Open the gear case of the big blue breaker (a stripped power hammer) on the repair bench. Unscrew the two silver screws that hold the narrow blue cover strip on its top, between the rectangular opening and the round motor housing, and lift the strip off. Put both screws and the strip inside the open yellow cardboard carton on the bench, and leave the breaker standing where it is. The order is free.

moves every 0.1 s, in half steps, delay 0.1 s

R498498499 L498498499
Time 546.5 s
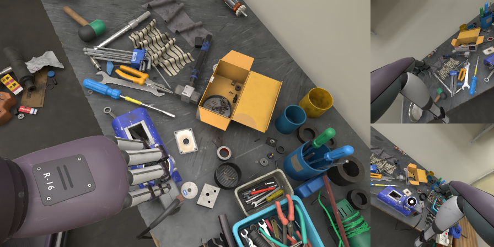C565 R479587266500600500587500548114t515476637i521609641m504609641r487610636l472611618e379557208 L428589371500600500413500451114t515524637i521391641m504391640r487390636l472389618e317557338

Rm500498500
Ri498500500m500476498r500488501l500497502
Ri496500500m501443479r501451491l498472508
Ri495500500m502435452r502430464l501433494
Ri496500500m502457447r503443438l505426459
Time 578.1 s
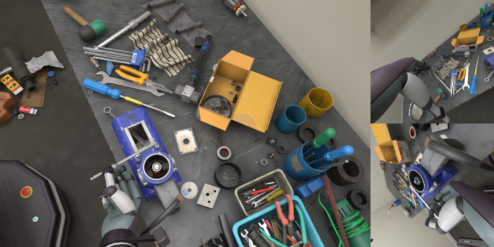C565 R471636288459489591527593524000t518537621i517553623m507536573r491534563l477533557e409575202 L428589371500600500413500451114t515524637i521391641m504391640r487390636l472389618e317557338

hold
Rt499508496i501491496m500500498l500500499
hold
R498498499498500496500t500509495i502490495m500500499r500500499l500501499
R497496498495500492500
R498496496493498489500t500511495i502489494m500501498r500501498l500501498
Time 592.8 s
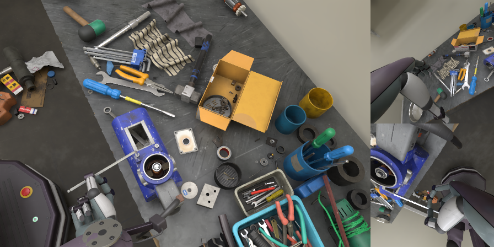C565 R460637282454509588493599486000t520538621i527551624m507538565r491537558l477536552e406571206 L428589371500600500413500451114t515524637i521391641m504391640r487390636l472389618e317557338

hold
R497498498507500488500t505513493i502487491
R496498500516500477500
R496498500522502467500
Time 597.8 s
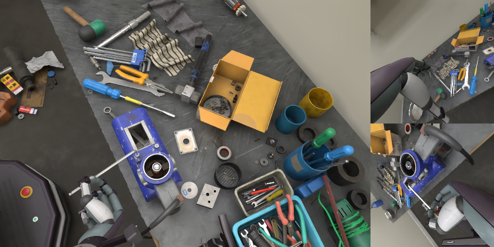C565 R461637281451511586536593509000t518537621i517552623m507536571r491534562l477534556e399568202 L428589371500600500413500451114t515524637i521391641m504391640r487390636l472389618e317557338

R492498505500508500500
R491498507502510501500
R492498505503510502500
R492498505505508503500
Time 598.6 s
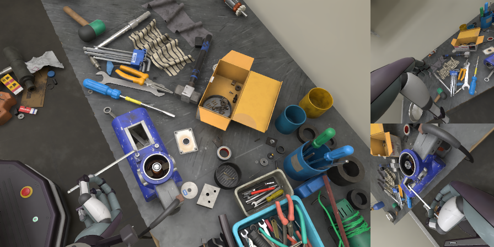C565 R460637282456510589535593507000t518537621i517553623m507535573r491533565l477533558e397566202 L428589371500600500413500451114t515524637i521391641m504391640r487390636l472389618e317557338

R494498506500508500500
R495498504500508500500
R495498504
hold
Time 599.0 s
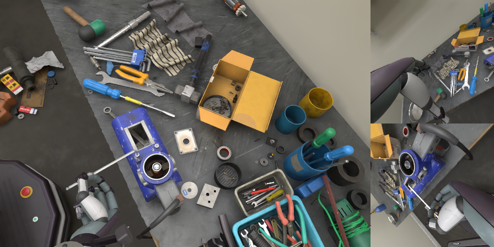C565 R460637283459510591535593506000t518537621i517553623m507535574r491533565l477533558e395565202 L428589371500600500413500451114t515524637i521391641m504391640r487390636l472389618e317557338

R497498501
hold
hold
R499500497499498497500
R500500496499496495500
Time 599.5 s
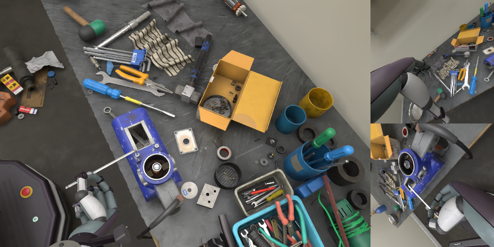C565 R460637283460510591535593505000t518537621i517553623m507535574r491533565l477533558e395565202 L428589371500600500413500451114t515524637i521391641m504391640r487390636l472389618e317557338

R501502494498492492500
R501500494499492490500
R500500496495494488500
R499498497494496487500
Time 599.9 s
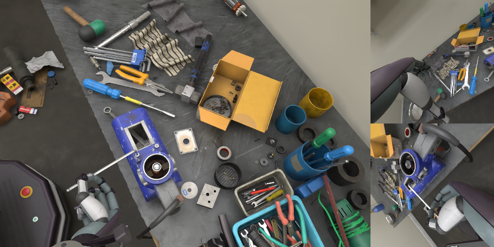C565 R460637283457512590539592506000t518537621i517553623m507535574r491533565l477533558e395565202 L428589371500600500413500451114t515524637i521391641m504391640r487390636l472389618e317557338

R498498499492498486500
R500498500494498490500
R500498500500500496500
R502498501504502500500
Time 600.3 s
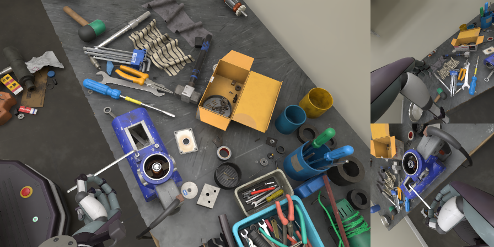C565 R460638282457518588545589504000t518537621i517553623m507535574r491533565l477533558e394564202 L428589371500600500413500451114t515524637i521391641m504391640r487390636l472389618e317557338

R502498501510502506500
R502498501512502507500
R500498500514500508500
R498498499512500507500
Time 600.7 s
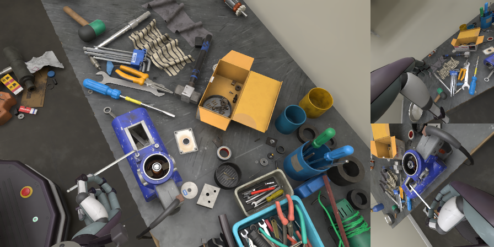C565 R460637282457513589542590507000t518537621i517553623m507535574r491533565l477533558e395565202 L428589371500600500413500451114t515524637i521391641m504391640r487390636l472389618e317557338

R496500500505500503500
R496498500498500499500
R496498500494500494500
R497496501492500493500
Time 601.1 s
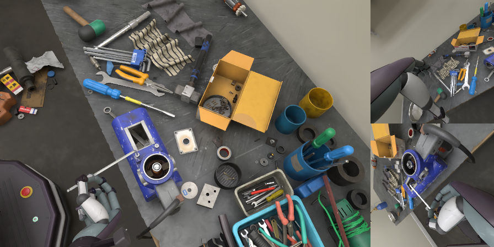C565 R460637282457510590541591510000t518537621i517553623m507535574r491533565l477533558e396566201 L428589371500600500413500451114t515524637i521391641m504391640r487390636l472389618e317557338

R497498501494502494500
hold
hold
R498498499498500499500
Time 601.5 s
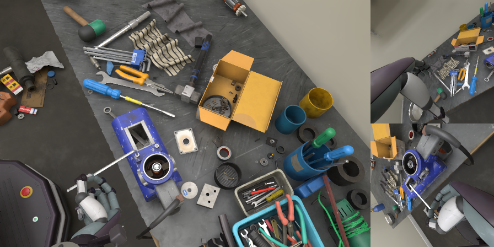C565 R460637282458513590543590507000t518537621i517553623m507535574r491533565l477533558e394565201 L428589371500600500413500451114t515524637i521391641m504391640r487390636l472389618e317557338

hold
hold
hold
R498496499505500503500
R500496500509500505500
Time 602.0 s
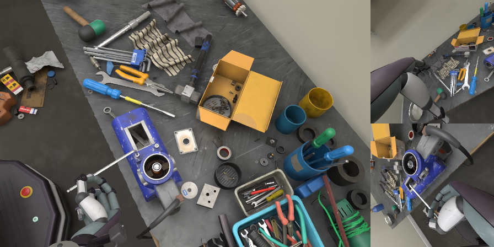C565 R460637282458514589543590506000t518537621i517553623m507535574r491533565l477533558e394565202 L428589371500600500413500451114t515524637i521391641m504391640r487390636l472389618e317557338

R501496498510498506500
R499496497509496505500
R498496499507498504500
R497496501503502502500
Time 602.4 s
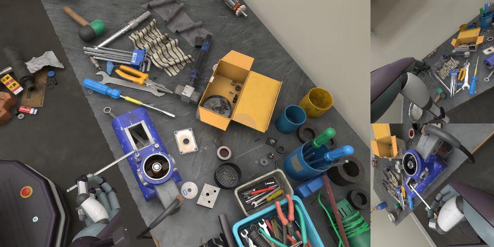C565 R460637282456508589540591511000t518537621i517553623m507535574r491533565l477533558e396566201 L428589371500600500413500451114t515524637i521391641m504391640r487390636l472389618e317557338

R496494502500504500500
R496494502497504498500
R497494501t500504498i501495497
R498496499498498499500
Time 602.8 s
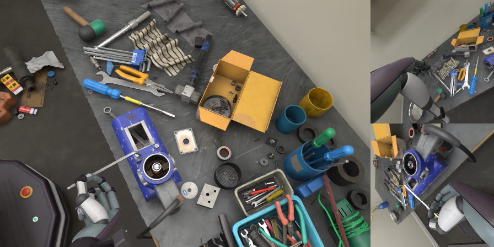C565 R460636283458508590540591511000t517537622i517552622m507535574r491533565l477533558e395565201 L428589371500600500413500451114t515524637i521391641m504391640r487390636l472389618e317557338

R501496498502496501500t500505498i501494497m500501499r500501499l500500499
R501496498i501493496r500501498
Rt500506498m500501498l500501499
R497496501502500501500t500507497i502492495l500501499
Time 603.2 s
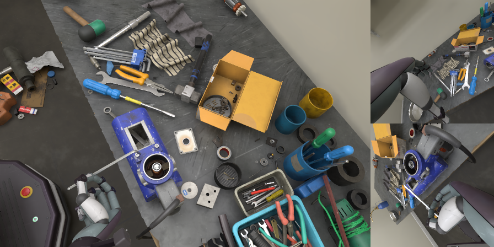C565 R460636282456508590540591511000t517537621i517552622m507536573r491534564l478533557e396566201 L428589371500600500413500451114t515524637i521391641m504391640r487390636l472389618e317557338

hold
Rt500508497i502491495m500500499r500500499l500500499
hold
Rt500509496i501490494m500500498r500501498l500501499
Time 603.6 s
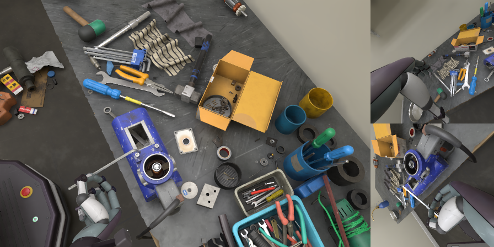C565 R460636282456507590539591512000t517538621i518552622m507536571r491534562l478534556e396566201 L428589371500600500413500451114t515524637i521391641m504391640r487390636l472389618e317557338

Ri502489493l500501499
Rt501510495r500501498l500501499
R494482499499500497500
R484454495497498494500t501511495i502487492m500501498l500500499
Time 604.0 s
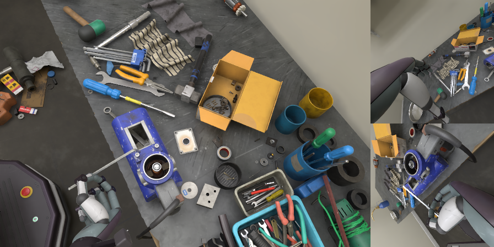C565 R460636282456507590539591512000t517538621i518552622m507536569r491535561l477535555e396566201 L428589371500600500413500451114t515524637i521391641m504391640r487390636l472389618e317557338

R479428499495492485500
R480412507492488479500t501512494i501486491r500501499l500500499
R488414521488482472500
R498424536485478466500m500500499r500501498l500501499
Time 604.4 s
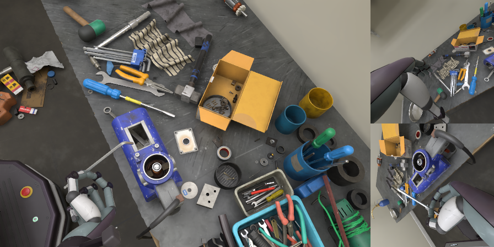C565 R458627282454512588544589511000t518538621i521552622m507537567r491536560l478535554e390563201 L428589371500600500413500451114t515524637i521391641m504391640r487390636l472389618e317557338

R508446553484476460500
R516470567483474458500
R524492577483474458500
R527508583483474458500t502513494m500501499l499500499
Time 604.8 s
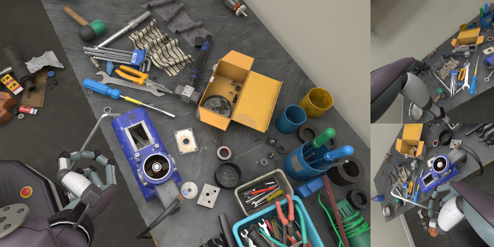C565 R459618290447531579562578511000t517538621i524551622m507537567r491537558l477536553e390562205 L428589371500600500413500451114t515524637i521391641m504391640r487390636l472389618e317557338

R528516586483476458500
R529520589484476456500e546518536
R527520588484476456500
R527520588484476456500
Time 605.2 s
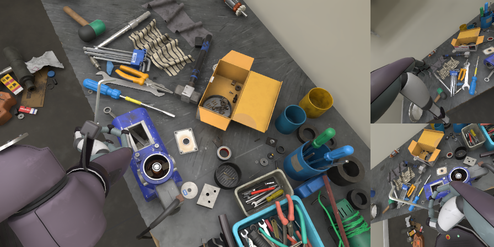C565 R464622303446551567577563514000t517538621i524551622m507538566r491537558l477536552e398564211 L428589371500600500413500451114t515524637i521391641m504391640r487390636l472389618e317557338

R527520588483476458500t503513493i496486490
R526522590483476458500
R527522588483476458500
R524524589484474456500t506511495i499487492
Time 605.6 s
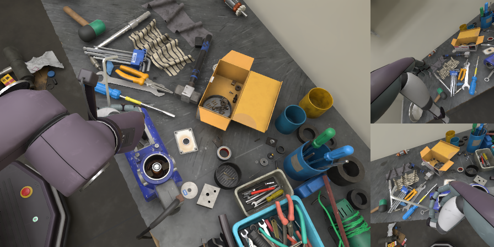C565 R469627317451569554587545521000t515539621i521551622m507538566r491537558l477536552e404567220 L428589372500600500413500451114t515524637i521391641m504391640r487390636l472389618e317557338

R525524587482474455500t506508496i499490493m500499501l501500501
R524524589482474455500t506506498i499493496m500499502r500499502l501499502
R524524589481476457500t504506498i501494496m500499503r500498503
R523524588483476458500
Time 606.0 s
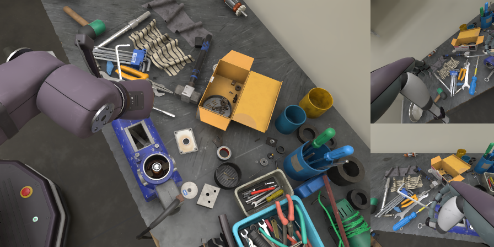C565 R473631328461582542591528529000t518538621i518551622m507537567r491536558l477535553e407570228 L428589372500600500413500451114t515524637i521391641m504391640r487390636l472389618e317557338

R524526586483476458500t502507497i501493496m500499502l500499501
R524526586484476456500
R524526586484474456500t502508496i502492495
R523526588484474456500t501509496i502491495
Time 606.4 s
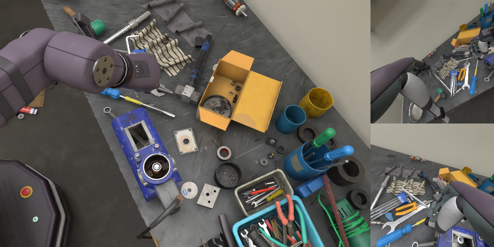C565 R478636342477593529591510540000t519538621i517551622m507536569r491535561l478534554e410574241 L428589372500600500413500451114t515524637i521391641m504391640r487390636l472389618e317557338

R523530583483476458500
R525534580486478461500t501510495i502490493m500501499l500501500e509544575
R529542573487482467500
R535550567490484473500t501511495i502489493m500501498r500501499l500501499
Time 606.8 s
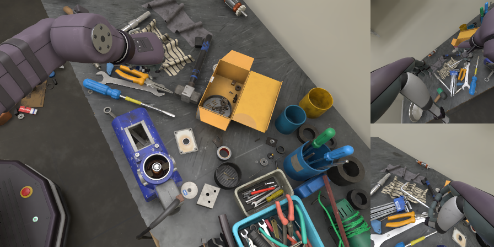C565 R483641355496598518585494552000t520538621i518551622m507536569r491535561l478534554e410579253 L428589372500600500413500451114t515524637i521391641m504391640r487390636l472389618e317557338

R540560558493490480500
R546570548t501513494i502487492r500501498
R549578543
R552582538i501486491m500500499l500500499
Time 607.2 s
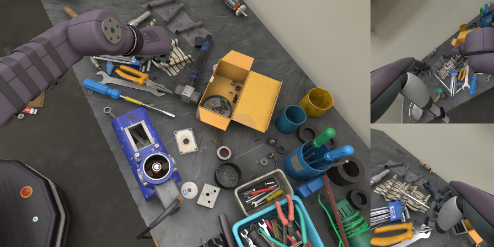C565 R490650365507599513580487559000t520538621i519551622m507537567r491536559l478535554e413589264 L428589372500600500413500451114t515524637i521391641m504391640r487390636l472389618e317557338

R544570531501500498500
R528544519
hold
hold
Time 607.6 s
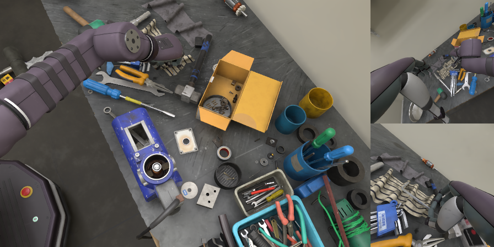C565 R497662371507599513580487559000t519538621i517551622m507537567r491536558l478535553e417602272 L428589372500600500413500451114t515524637i521391641m504391640r487390636l472389618e317557338

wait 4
R499498497
hold
hold
R499508495507500504500
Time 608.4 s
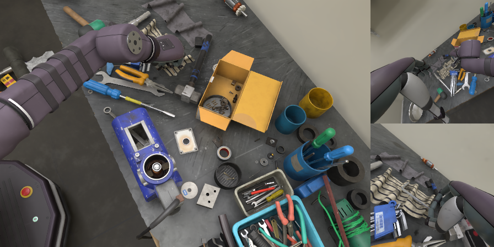C565 R498662371508599513580486559000t519538621i517551622m507537567r491536558l478535553e417603273 L428589372500600500413500451114t515524637i521391641m504391640r487390636l472389618e317557338

R499518495512500507500
R497526494517500510500
R498528496517500510500t501513493m500500499r500501499l499501499
R498528496514500508500
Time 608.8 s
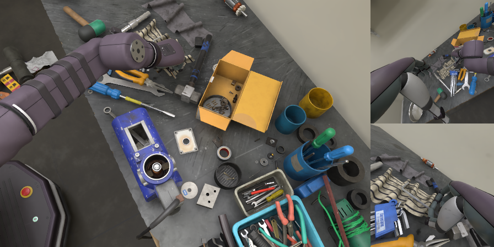C565 R497665371504598519580485558000t519538621i517551622m507537567r491536558l477535553e418602271 L428589372500600500413500451114t515524637i521391641m504391640r487390636l472389618e317557338

R498528496
R498524496
R497520498
R498516499
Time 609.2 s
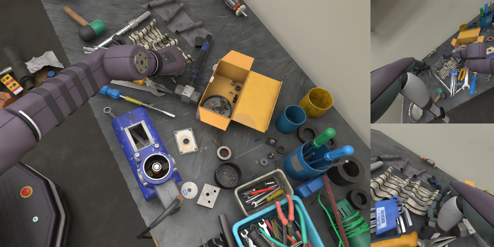C565 R497670371501597523581485557000t519538621i517551622m507537566r491537558l477536552e419602269 L428589372500600500413500451114t515524637i521391641m504391640r487390636l472389618e317557338

R498512499
R498508499
hold
hold
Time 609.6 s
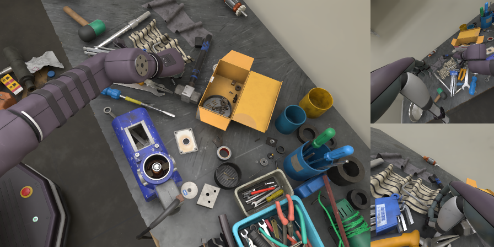C565 R497672371501597523581485557000t519538621i517551622m507537566r491537558l477536552e419603269 L428589372500600500413500451114t515524637i521391641m504391640r487390636l472389618e317557338

hold
Rt500513493i503487492
Rt499508495i502491494m500499503r500498503l501499502
Rt498497499i500499498m500499507r500496508l501498505
Rt497490502i499505500m500498512r500499508l501496508
Rt498489502i499506501m500499511r500497508l500497508
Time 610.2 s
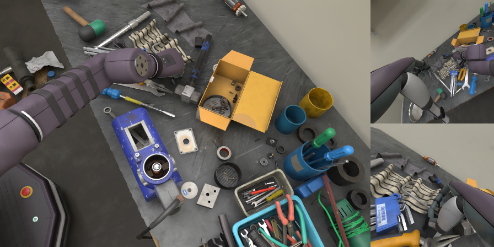C565 R497672371501597523580485557000t518537621i517551622m507536569r491534561l477535554e419603269 L428589372500600500413500451114t515524637i521391641m504391640r487390636l472389618e317557338

Rt499492501r500498506
Rt500498499l500500503
Rr500500501
R499496497t500499500
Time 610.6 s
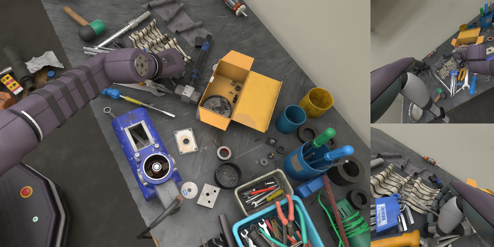C565 R497672371501597523580485557004t516527622i516557623m507535580r491532570l478532563e419603269 L428589372500600500413500451114t515524637i521391641m504391640r487390636l472389618e317557338

R499490497t500499500
R499478497t500498500i500502500
R498452499
R498426499i500501500
R498396499
